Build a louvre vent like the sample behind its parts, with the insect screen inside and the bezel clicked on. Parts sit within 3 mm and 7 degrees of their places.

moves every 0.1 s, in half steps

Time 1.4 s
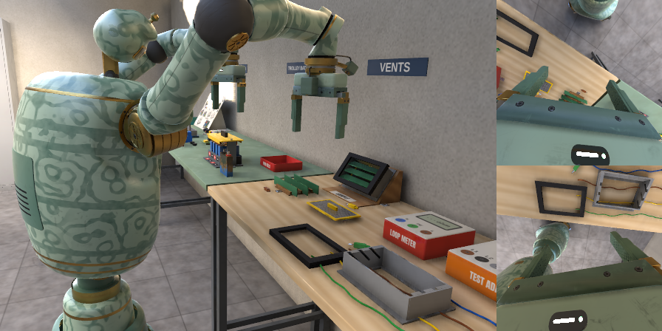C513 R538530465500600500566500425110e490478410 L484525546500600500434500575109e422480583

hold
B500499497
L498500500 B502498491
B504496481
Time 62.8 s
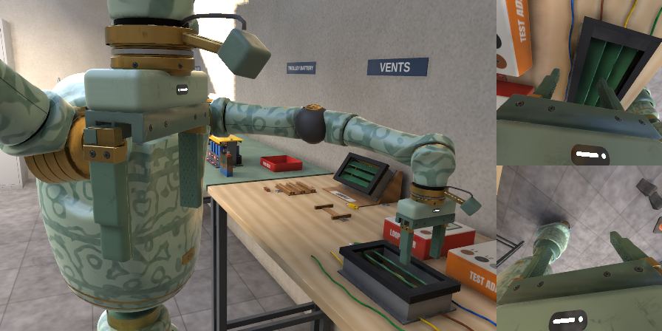C513 R482530330500600500470500404110e411478343 L590590437500600500407500462080e540528488

L436488501500500500528
L431500500
L447510499
L473520501
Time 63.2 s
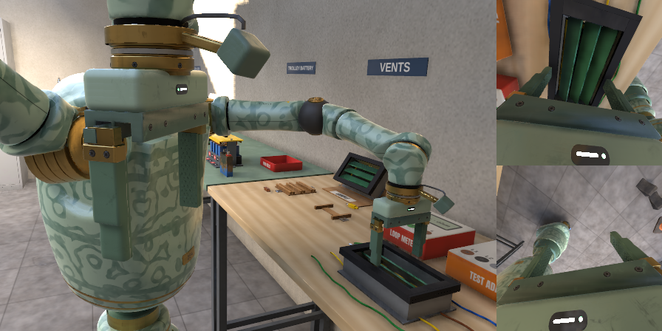C513 R482530330500600500470500404110e411478343 L578590437501600500407501463098e543524499

L492524500
L498522500
L498518500
L500526502
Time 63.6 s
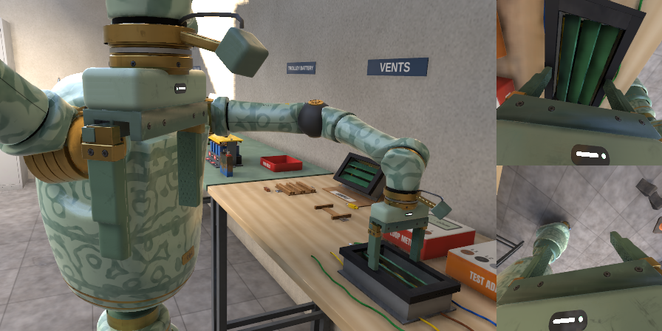C513 R482530330500600500470500404110e411478343 L578592437501600500407500462098e543526499

L500530502
hold
hold
L500512500
L502496500502500500460
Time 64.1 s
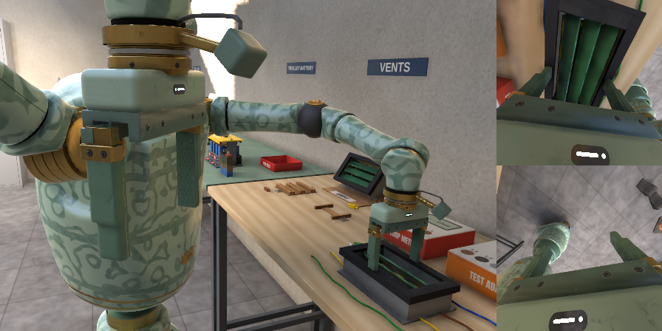C513 R482530330500600500470500404110e411478342 L578593437500600500407500462098e543526499

L513482505500500500460
L528474512500500500460
L543478519500500500478
L551492521
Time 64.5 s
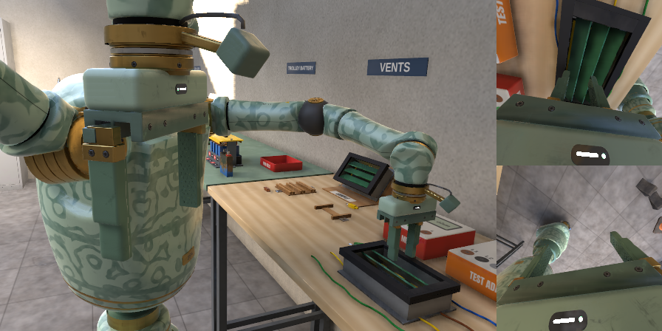C513 R482530330500600500470500404110e411478343 L583589439500600500407500462036e543524498

L545508518
L532520513
L515526507
L504526503
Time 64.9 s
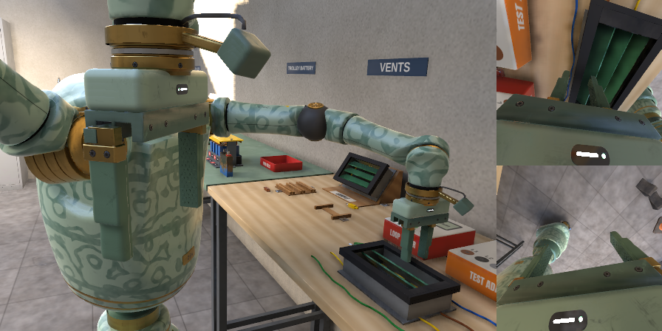C513 R482530330500600500470500404110e411478343 L590593442499600500407500462036e542527494

L502516500
L500506500
hold
L498498502500500500464
